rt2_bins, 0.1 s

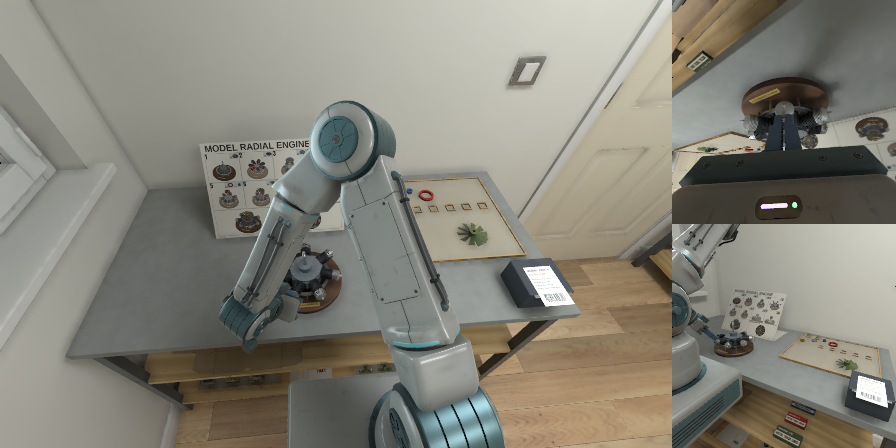R 383 226 84, 57 -26 -78, 44 90 2, 3. Base. Head -5 48. Camera 3 144 766, 67 -6 -74, -9 -100 0

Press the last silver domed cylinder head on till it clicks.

0 129 125 140 130 132 117 155 128 128 128 128 128
